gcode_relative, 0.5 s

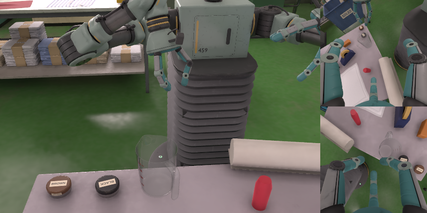R 444 -198 300, 35 20 -91, -1 -98 -22, 39, tips 0 -33 146, 22 13 145, -22 13 145. L 469 90 399, -12 -77 -62, -99 6 11, 142, tips 0 82 147, 71 -41 147, -71 -41 147. Camera 1167 -278 677, -85 5 -53, 7 100 -1

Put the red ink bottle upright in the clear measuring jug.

T1 G91 G1 X66.6 Y83.4 Z-51.3 A-4.4 B6.8 C1.4 S43.0
T1 M100 (thumb) 0.0 -5.0 4.1
T1 M100 (index) 17.1 9.6 6.8
T1 M100 (middle) -17.1 9.6 6.8
T2 G91 G1 X0.1 Y0.7 Z-0.1
